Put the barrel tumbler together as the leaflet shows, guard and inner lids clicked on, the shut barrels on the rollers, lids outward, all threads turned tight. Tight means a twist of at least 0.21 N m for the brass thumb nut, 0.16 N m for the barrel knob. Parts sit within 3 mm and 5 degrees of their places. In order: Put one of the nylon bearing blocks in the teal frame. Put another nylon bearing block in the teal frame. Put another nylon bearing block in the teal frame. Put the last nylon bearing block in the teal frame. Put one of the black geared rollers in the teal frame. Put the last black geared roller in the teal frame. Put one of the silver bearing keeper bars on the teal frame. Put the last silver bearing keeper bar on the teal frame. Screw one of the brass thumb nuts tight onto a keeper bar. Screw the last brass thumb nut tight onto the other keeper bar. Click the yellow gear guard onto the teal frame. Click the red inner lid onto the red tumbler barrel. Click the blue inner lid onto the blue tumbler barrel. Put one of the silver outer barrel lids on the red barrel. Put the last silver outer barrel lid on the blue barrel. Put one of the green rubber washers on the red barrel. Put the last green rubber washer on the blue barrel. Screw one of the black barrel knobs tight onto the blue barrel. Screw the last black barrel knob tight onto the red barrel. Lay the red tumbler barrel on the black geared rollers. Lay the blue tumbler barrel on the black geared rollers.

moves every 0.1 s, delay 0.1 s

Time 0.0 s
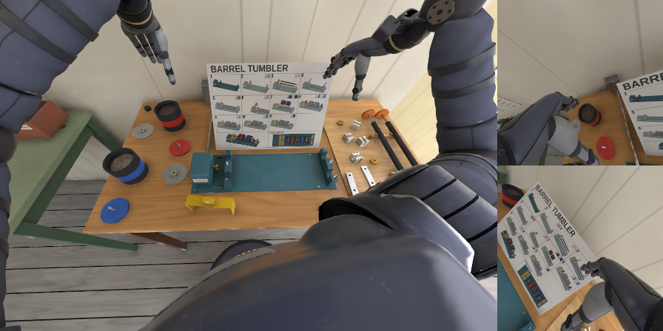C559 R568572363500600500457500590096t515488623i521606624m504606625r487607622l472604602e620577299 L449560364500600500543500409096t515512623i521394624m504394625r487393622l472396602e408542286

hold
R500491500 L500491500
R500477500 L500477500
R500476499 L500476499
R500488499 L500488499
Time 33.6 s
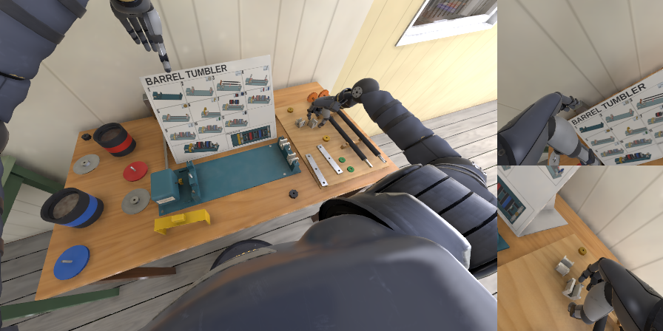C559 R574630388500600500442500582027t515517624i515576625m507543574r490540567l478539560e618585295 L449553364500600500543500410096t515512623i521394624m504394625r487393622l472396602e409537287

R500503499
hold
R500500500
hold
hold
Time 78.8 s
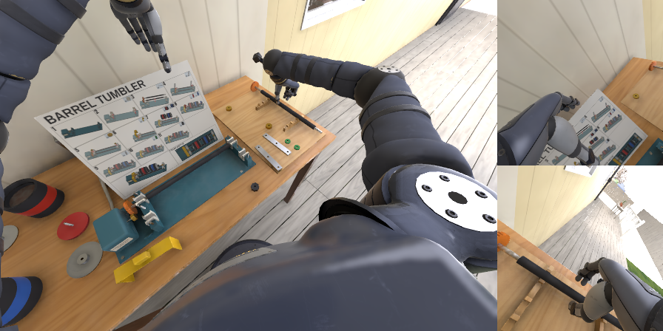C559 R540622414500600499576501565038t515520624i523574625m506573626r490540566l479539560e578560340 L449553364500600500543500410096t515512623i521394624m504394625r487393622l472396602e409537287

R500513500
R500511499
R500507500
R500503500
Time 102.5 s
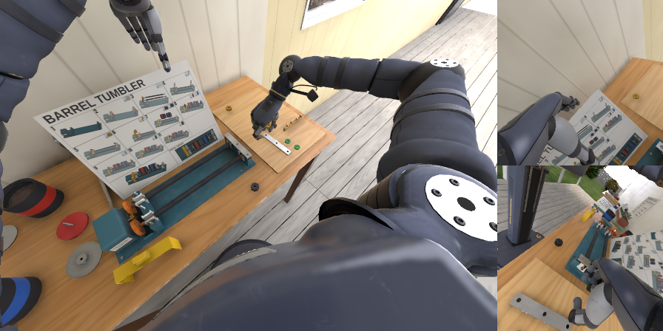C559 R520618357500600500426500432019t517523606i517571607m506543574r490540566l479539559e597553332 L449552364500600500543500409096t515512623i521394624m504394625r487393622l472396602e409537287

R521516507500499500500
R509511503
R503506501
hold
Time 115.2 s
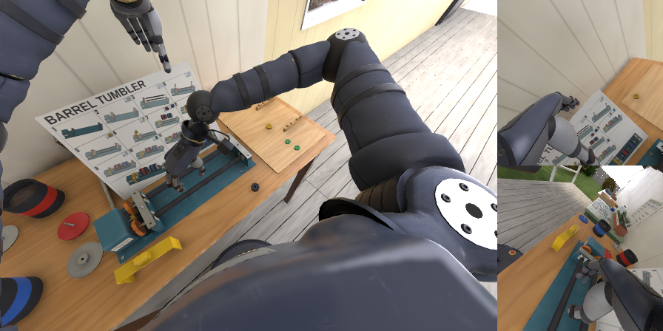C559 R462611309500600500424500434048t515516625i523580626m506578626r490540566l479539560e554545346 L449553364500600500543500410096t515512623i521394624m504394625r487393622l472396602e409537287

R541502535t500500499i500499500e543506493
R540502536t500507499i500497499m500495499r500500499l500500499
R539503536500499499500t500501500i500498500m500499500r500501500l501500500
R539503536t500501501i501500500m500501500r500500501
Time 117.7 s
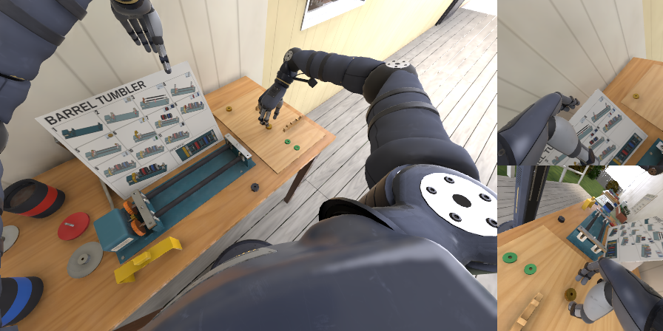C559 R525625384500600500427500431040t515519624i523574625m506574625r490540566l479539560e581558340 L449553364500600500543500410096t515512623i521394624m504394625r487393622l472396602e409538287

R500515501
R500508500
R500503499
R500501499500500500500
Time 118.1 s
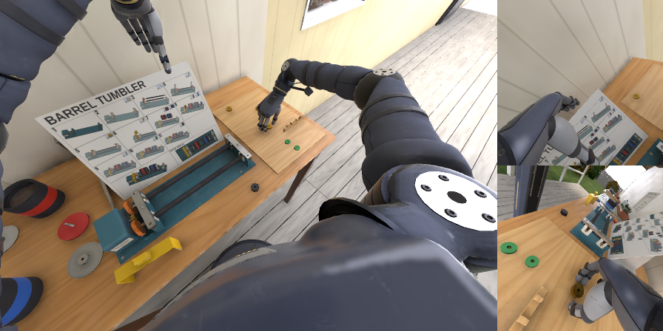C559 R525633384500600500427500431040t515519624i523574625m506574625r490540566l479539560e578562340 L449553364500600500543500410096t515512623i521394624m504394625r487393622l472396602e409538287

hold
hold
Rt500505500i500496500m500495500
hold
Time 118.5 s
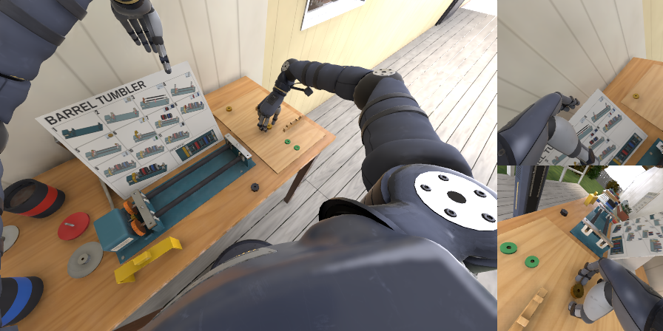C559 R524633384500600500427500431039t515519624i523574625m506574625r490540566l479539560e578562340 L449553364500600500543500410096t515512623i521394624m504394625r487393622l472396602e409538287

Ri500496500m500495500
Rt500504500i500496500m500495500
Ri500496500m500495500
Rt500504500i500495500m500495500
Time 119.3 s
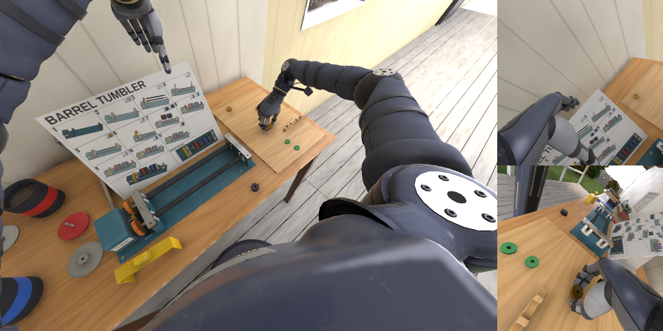C559 R524632384500600500427500431023t515525625i524564626m506563626r490540566l479539560e578562340 L449553364500600500543500410096t515512623i521394624m504394625r487393622l472396602e409538287

Rt500509498i500497499m500496498r500500499l500500499
Rt501516496i499495498m500493498r500500497l500500497
Rt502519495i499492498m500492497
Ri499492497r500500497l501500497
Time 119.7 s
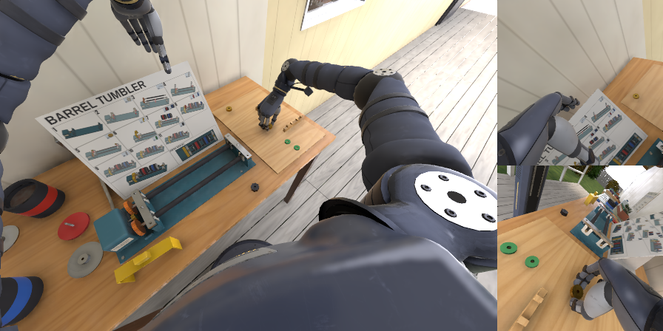C559 R524632384500600500427500432021t515526624i524563625m506562625r490540564l479539558e578562340 L449553364500600500543500410096t515512623i521394624m504394625r487393622l472396602e409538287

Rt501518495m499491496r500500497l501501497
Rr500500497
Rm499492497r500500497l500500498
Ri498492498m500492497r500500497l500500498
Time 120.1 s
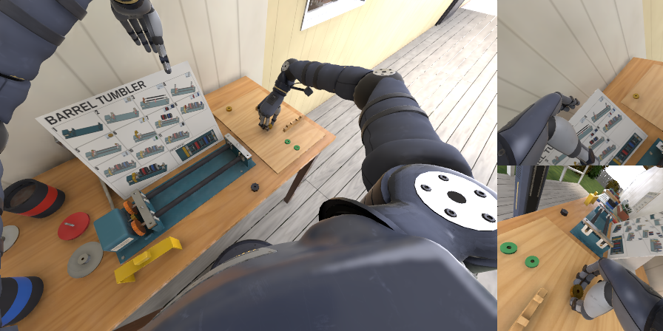C559 R525633384500600500427500431020t515527624i524563625m506561625r490540561l480540554e578562340 L449553364500600500543500410096t515512623i521394624m504394625r487393622l472396602e409538287

hold
R500495500 L493503491500502500500e487501492
R500485500r500501498l500501499e503490500 L482509475500505500500e467502478
R496472496500495500500e503484500 L472513463500507500500
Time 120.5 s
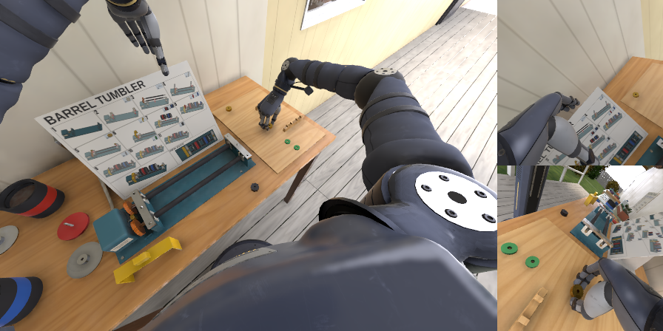C559 R524631384500600500427500431020t515527624i524563625m506562625r490540558l479540553e578561340 L446554361500600500540500409096t515512623i521394624m504394625r487393622l472396602e407537285

R489461489500487500500e498483502 L469514458500508500500
R484462483500478500500i499491497r499501499l500501499e491485504 L470515459500508499500
R481472479500472500500e484488506 L472515461499508499500
R479482477499469500500e478489507 L472515461499508500500
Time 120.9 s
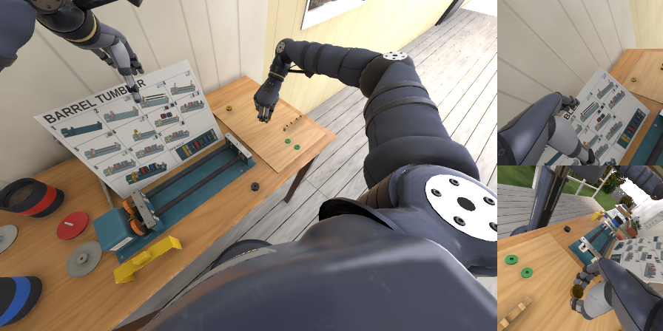C559 R520615379500600500446500416020t515527624i524563625m506562625r490541557l479541551e578553341 L434560344500600501530501404096t515512623i521394624m504394625r487393622l472396602e389542272

R478487476499467500500r500502499 L471515461499508500500
R478490475500467500500 L471516460499508500500
R478492475500468500500 L471516460499507500500
R479495475500468499500 L472516461499507500500
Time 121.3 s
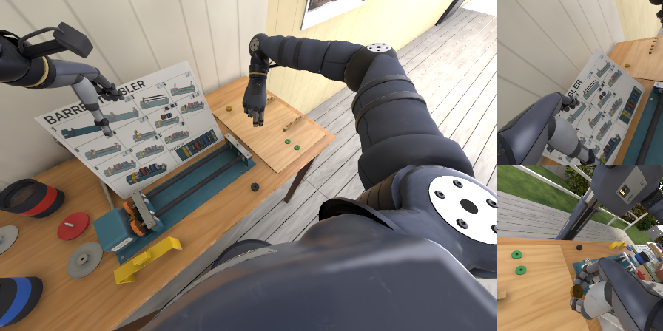C559 R510611368499600500493500400020t515527624i524563625m506562625r490543556l478541551e568551344 L421567327500600500518500402096t515512623i521394624m504394625r487393622l472396602e375550252

R479498476500468500500e473494504 L473516461500508500500e484516445
R478499476500468500500 L473516461500508500500
R478500475500468500500 L472517461499508500500
R478503475500468500500e469490501 L472518462499507500500
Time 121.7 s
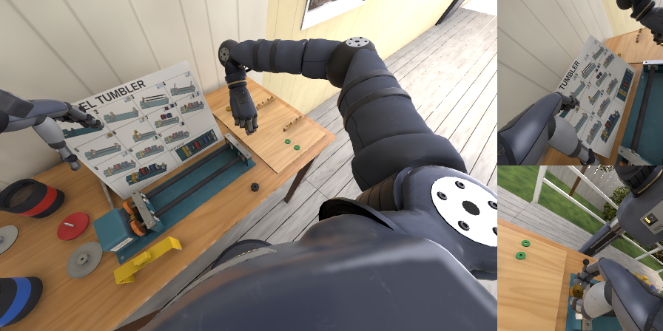C559 R501610358500600500541500409020t515527624i524563625m506562625r490543556l478541551e557549345 L409574310500600501506501400096t515512623i521394624m504394625r487393622l472396602e367556227

R479507476500468500500e468489500 L473518462500507499500
R484509481500474500500e475495499 L473521463500507499500
R491509488499485500500e486501499 L474524465500507500500
R497506496500494500500e493505500 L482520474500505500500
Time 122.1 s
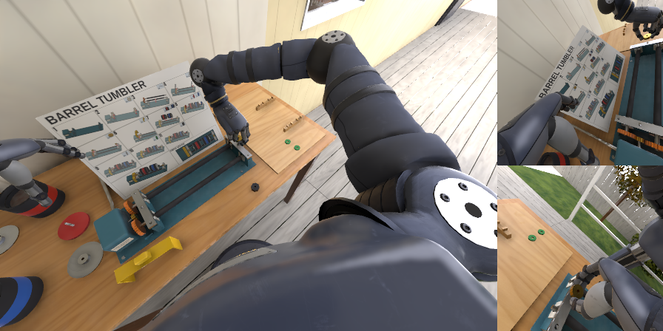C559 R493613348500600500575500434020t515527624i524563625m506562625r490543556l478541551e545546346 L397584294500600500495500400096t515512623i521394624m504394625r487393622l472396602e368554199

R500503500e498501500 L493509489
Re500500500 L499503498499501500500
hold
hold
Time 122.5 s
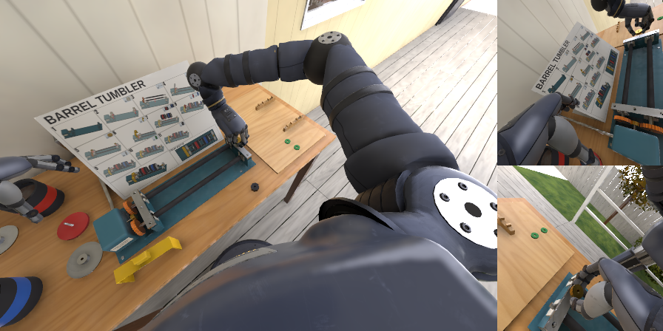C559 R492614348500600500577500436020t515527624i524563625m506562625r490543556l478541551e543546345 L393588288500600500491500400096t515512623i521394624m504394625r487393622l472396602e371551187

L500499500
hold
R500500500
R500500500
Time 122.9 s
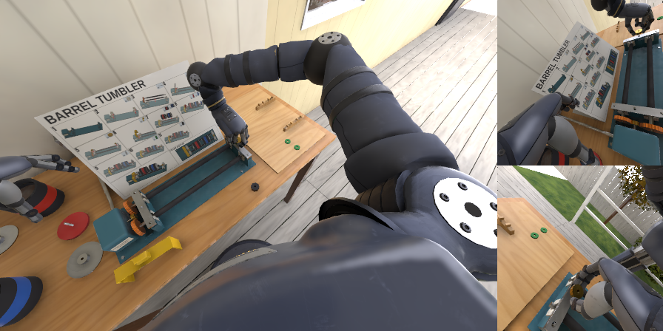C559 R492614348500600500577500436020t515527624i524563625m506562625r490543556l478541551e544547345 L393587289500600500491500400096t515512623i521394624m504394625r487393622l472396602e371551188

hold
hold
R500502499
R500505500
R500506500
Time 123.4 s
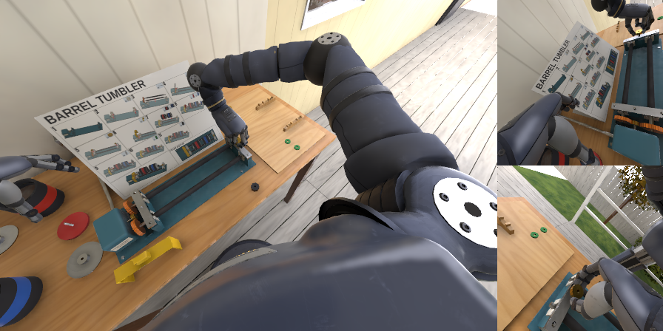C559 R492615348500600500577500436020t515527624i524563625m506562625r490543556l478541551e544547345 L393587289500600500491500400096t515512623i521394624m504394625r487393622l472396602e371551188

R500505500
R500504500
R500503500
hold
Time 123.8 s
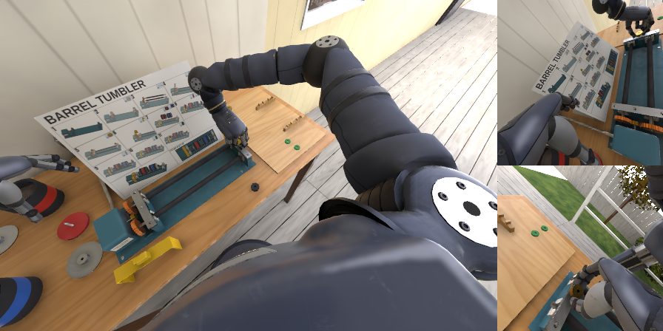C559 R492617348500600500577500436020t515527624i524563625m506562625r490543556l478541551e543548345 L393587289500600500491500400096t515512623i521394624m504394625r487393622l472396602e371551188

hold
R500502500500522500500t502519494i498491497m500491496
R499502499500546500500t502520494i498490497e522507502
R500502500499555500500t503520494
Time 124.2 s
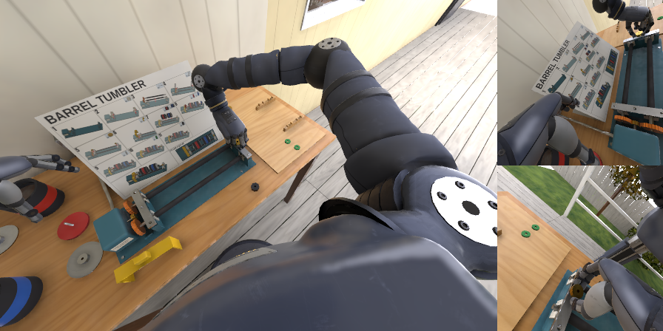C559 R492617348500600501560500420020t515527624i524563625m506561625r490543556l478541551e545549346 L394587289500600500491500400096t515512623i521394624m504394625r487393622l472396602e371551188

R500502500499555500500e537503500
R500502500500555500500
R500502500500556500500e549500494
R501502500500556501500
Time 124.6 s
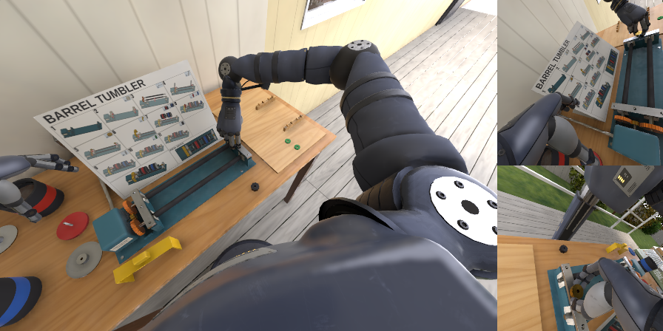C559 R492616348501600501482501402020t515527624i524562625m507561625r490543556l478541551e560550345 L393587289500600500491500400096t515512623i521394624m504394625r487393622l472396602e371551188

R501502500500556501500e551497488
R501502500500555501500
R501502499499552501500e538486485
R501502499499544501500
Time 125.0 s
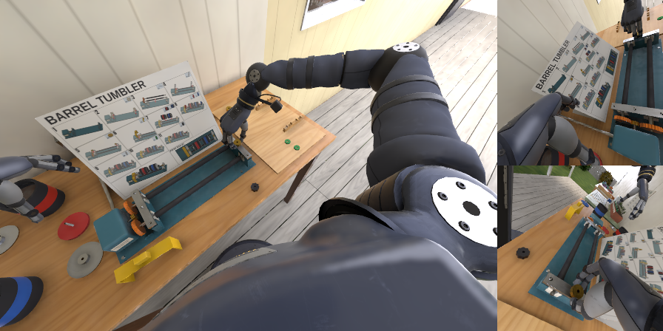C559 R491617348501600501416501447020t515527624i524562625m507561625r490543556l478541551e580549341 L393588289500600500491500400096t515512623i521394624m504394625r487393622l472396602e371551188

R501502499500536500500e514482492
R500502499500532500500
R501502499500530501500
R501502498499528501500e506492496
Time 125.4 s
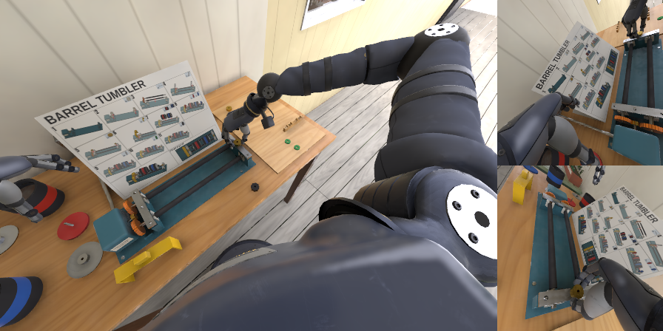C559 R491617348501600500400501498020t515527624i524562625m507561625r490543556l478541551e587541337 L393587289500600500491500400096t515512623i521394624m504394625r487393622l472396602e371551188

R500502498499527500500e505506498
R500502498499528500500
R501502498500530500500
R500502498500535499500
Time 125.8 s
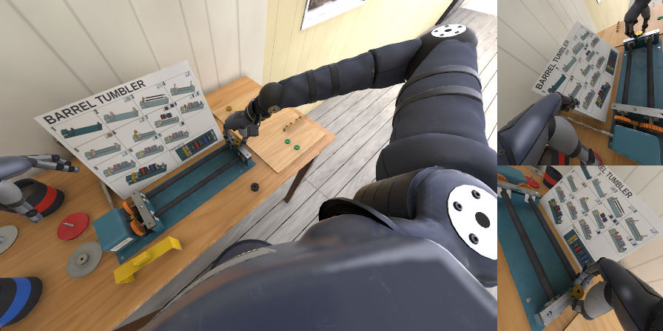C559 R491617348500600500408500538020t514527624i524562625m507562625r490543556l478541551e589541335 L393587288500600500491500400096t515512623i521394624m504394625r487393622l472396602e371551188

R500502498500539500500
R500502499500544500500
R500502499500550500500
R500502498500554500500t505520494e451509517
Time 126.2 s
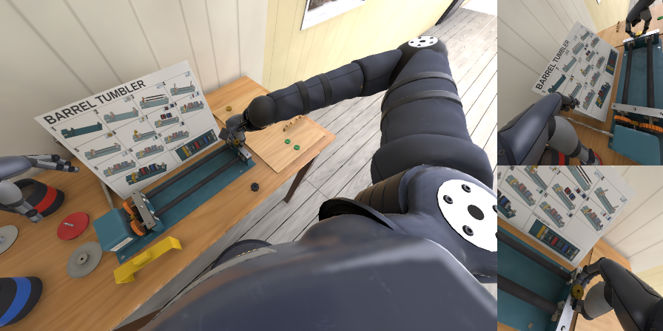C559 R492617349500600499447500585020t514527624i524562625m507562625r490543556l478541551e584546338 L393587289500600500491500400096t515512623i521394624m504394625r487393622l472396602e371551188

R499502498500556499500
R499502499500556499500e444511512
R499502498500555499500e447502508 Le499497499
R499502498500555499500e448485504 Le501499500
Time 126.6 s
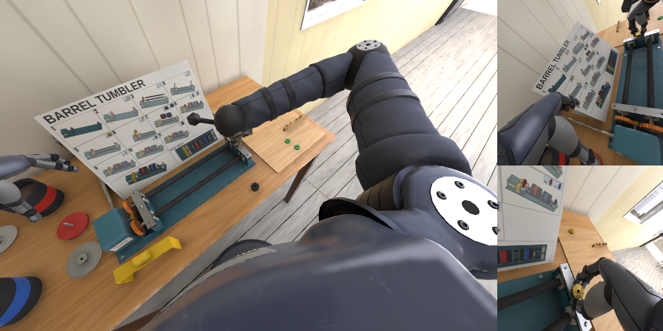C559 R492617349499600500527501596020t515527624i524563625m507562625r490543556l478541551e564550345 L393587289500600500491500400096t515512623i521394624m504394625r487393622l472396602e371551188

R499502499500555499500e452474500
R499501499500546499500e462475497
R499501499500528499500e478483497
R499502500499516500500e489491498
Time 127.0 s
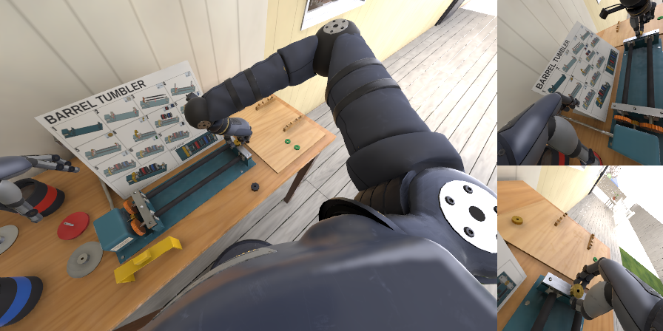C559 R492617348500600501583500555020t516528624i524563625m507562625r490543556l478541551e545542345 L394587289500600500491500400096t515512623i521394624m504394625r487393622l472396602e371551188

R499501500499512500500e491493498
R499501500500511500500e491494498
R499502500500511500500
R499502500499511500500e494499499
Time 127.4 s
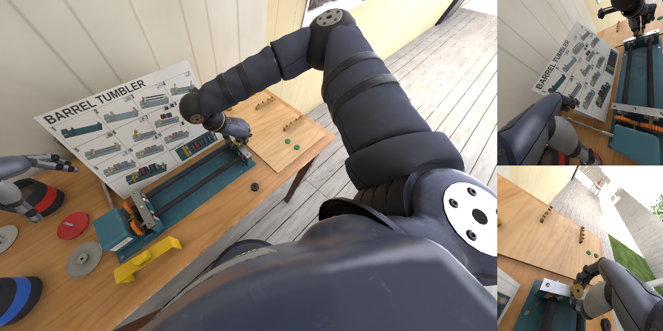C559 R492617348500600500592500539020t517528624i524563625m507562625r490543556l478541551e540538344 L393587289500600500491500400096t515512623i521394624m504394625r487393622l472396602e371551188

R497503496498509500500e479472491
R498503498499510500500e464444479
R500501500500512500500t500518495i498487496e463448475
R500501501501510501500e476469481
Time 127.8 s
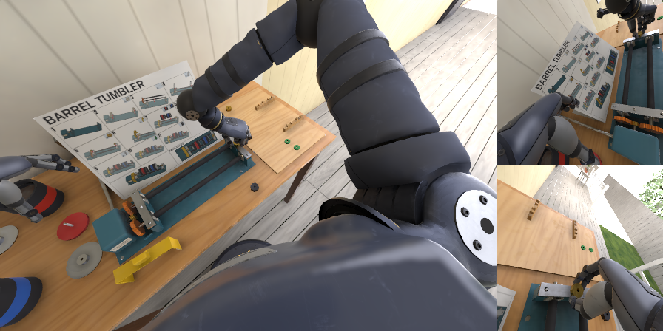C559 R492617348500600499597500525020t518528624i524564625m507562625r490543556l478541551e532526340 L393587289500600500491500400096t515512623i521394624m504394625r487393622l472396602e371551188

R500501502500505501500
hold
hold
hold
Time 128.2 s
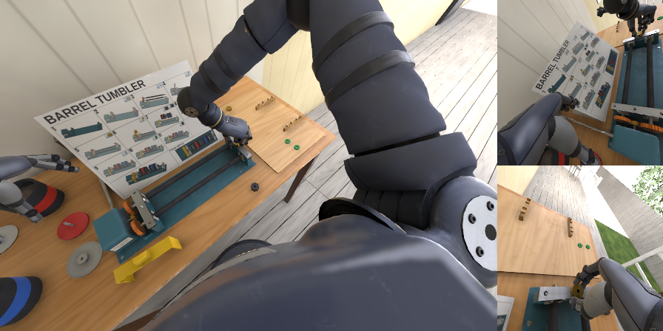C559 R492617348500600500598500518020t517527624i524563625m507561625r490543556l478541551e526518335 L393587289500600500491500400096t515512623i521394624m504394625r487393622l472396602e371551188

Rt500511497i499494498m500495498
Rt500501500i500499500m500499500
Rt500499500i500501500m500501500
R499502500500496500500t500497500i500502500m500503500e503504503
R500502500500476500500t500497500i500504500m500504500e518513511
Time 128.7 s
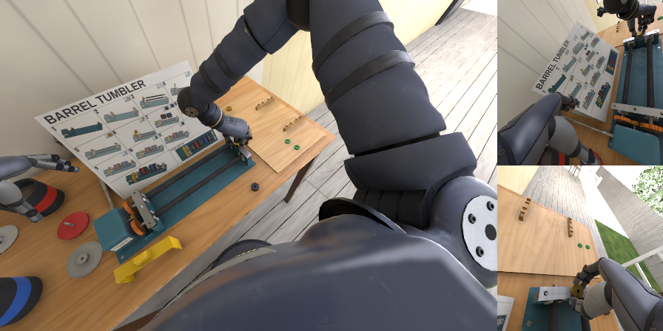C559 R492617348500600500598500518022t517526624i524564626m507562625r490543556l478541551e526518335 L393587289500600500491500400096t515512623i521394624m504394625r487393622l472396602e371551188

R500501500500455500500t500495500i500507500m500507500r500499502l500499501e536524519
R500500501500446500500t499498500m500507500r500498504l500499503e542523517
R500500501500444501500i499503500m500504500r500499503l500499503e544520512
R500499500501444501500t499500500r500499506l501499505e548516508
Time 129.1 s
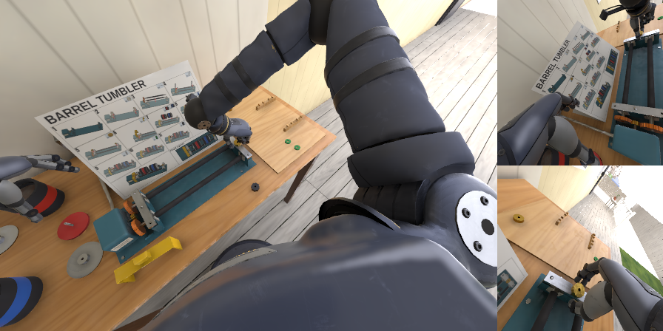C559 R492618348500600499574500568033t516522624i524571626m507570625r490542558l478541552e539525341 L393587289500600500491500400096t515512623i521394624m504394625r487393622l472396602e371551188

R499499500501444501500t499500500
R499500500500444500500r500500504l500500503e555507499
R500500499500444500500r500500502l500500502e563517495
R501501499500444501500r500500502l500500502
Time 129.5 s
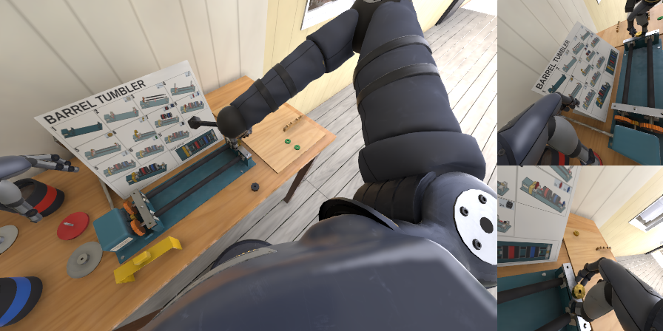C559 R492617348500600499498501600034t515522624i523572626m507571625r490541563l479540557e560530343 L394587289500600500491500400096t515512623i521394624m504394625r487393622l472396602e371551188

R501501500500445501500
R501500500500449501500e535493486
R500501499499454500500i501500500r500499501
R499501499499462501500e499474493
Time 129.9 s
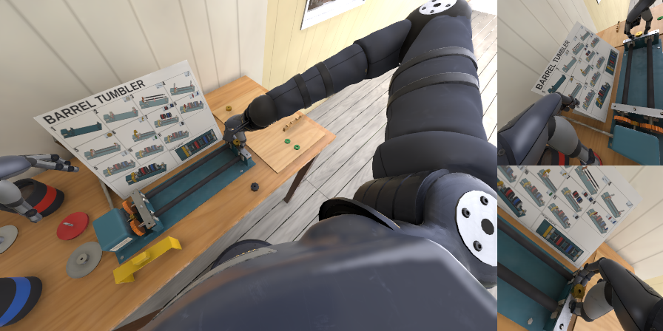C559 R491617348501600500426500567034t515522624i523571626m507571625r490541565l478540559e581532338 L393587289500600500491500400096t515512623i521394624m504394625r487393622l472396602e371551188

R499500500500473501500
R501500502500481501500e488479497
R501500502499484500500e493490499
R501500502500485500500e500504501
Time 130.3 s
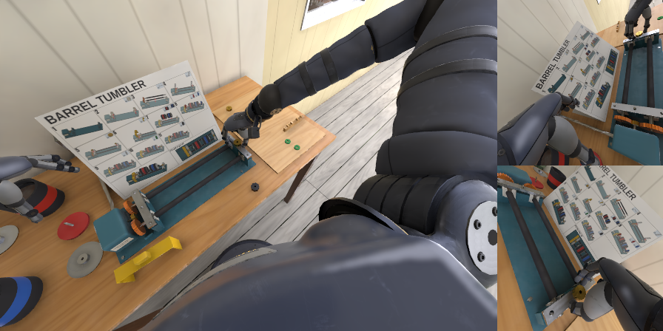C559 R492618348500600500404500528034t516522624i524571626m507571625r490540566l478540559e579522336 L394588289500600500491500400096t515512623i521394624m504394625r487393622l472396602e371551188

R500500501500484501500
R500500500500483500500e517531503
R500500499500479500500e519540503
R500500499500472500500e514549504
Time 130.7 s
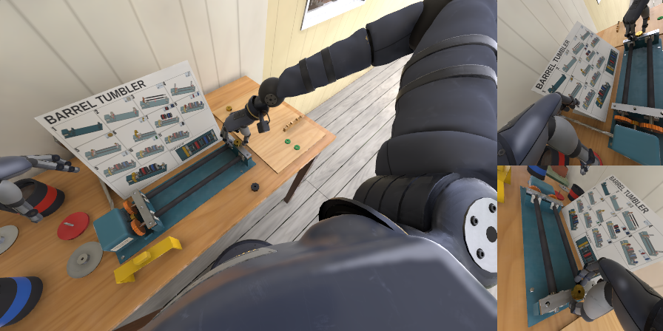C559 R491617348500600500400500504034t515522624i524571626m507571625r490540566l478540559e582528336 L393587289500600500491500400096t515512623i521394624m504394625r487393622l472396602e371551188

R501500500500467500500e504544505
R501500501500462500500
R500500500500453501500
R499500499500446501500e463514514
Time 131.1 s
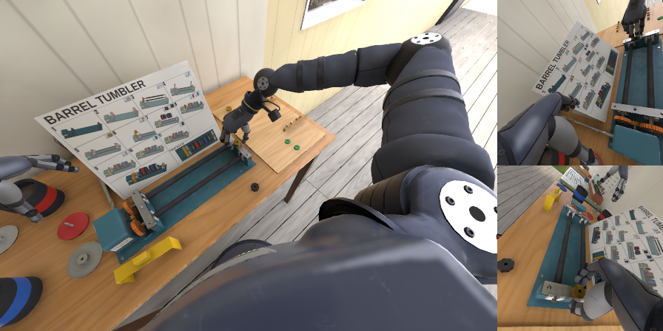C559 R492618348501600500410501457034t515522624i524571626m507571625r490540566l478540559e583546339 L393587289500600500491500400096t515512623i521394624m504394625r487393622l472396602e371551188

R499500499500444500500
R500500500500444500500e450503513
R500500500501444500500
R500500500501453499500e459498505
